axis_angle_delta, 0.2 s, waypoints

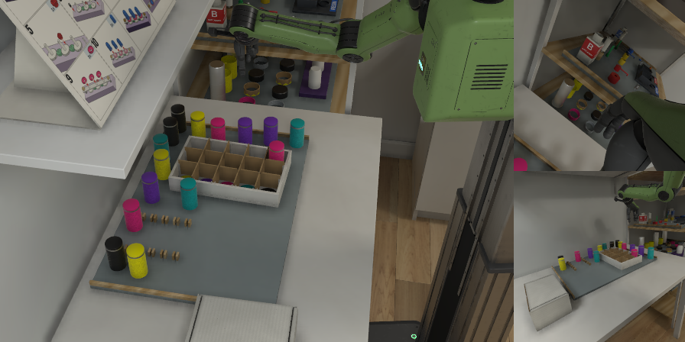R 461 -543 297, -1 -1 -100, -14 -99 1, 59, tips 15 10 125, 24 83 126, 6 84 125, -10 40 66. Base. Camera 496 1047 1293, -3 -75 -66, -100 4 0

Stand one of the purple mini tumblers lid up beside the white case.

position: 0.0 0.0 -1.3; rotation: -0.78 0.59 -0.23 0.2; gripper: 5.9; thumb: 0.0 -0.1 0.0; index: 0.0 0.1 0.0; middle: 0.0 0.0 0.0; ring: 0.0 0.0 0.0
base: 0.0 0.0 0.0
